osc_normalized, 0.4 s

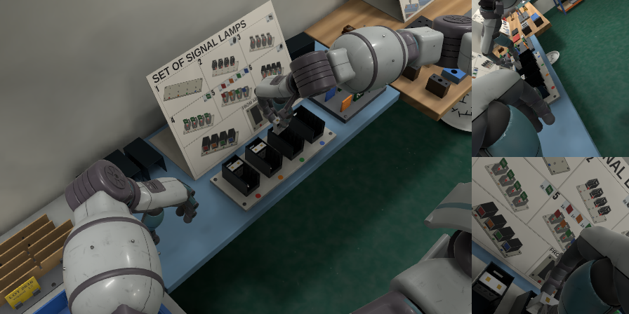R 671 -36 118, -7 -17 -98, 100 -3 -7, 11, tips 22 40 153, 30 72 154, 6 72 155. L 598 381 165, 1 0 -100, 1 100 0, 62, tips 21 -16 153, 30 -99 155, 5 -99 155. Base. Camera 62 722 1173, 44 -44 -78, -71 -71 0

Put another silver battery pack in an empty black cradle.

[0.000, 0.014, -0.037, 0.019, 0.003, 0.000, 1.00, 0.000, 0.000, 0.000, 0.000, 0.000, 0.000, 0.000, 0.000, 0.000, 0.000, 0.000, 0.000, 0.000, 0.000, 0.000, -0.05, 0.000, 0.000, 0.000, 0.000, 0.000, 0.000, 0.000, 0.000, 0.000, 0.000, 0.000, 0.000]
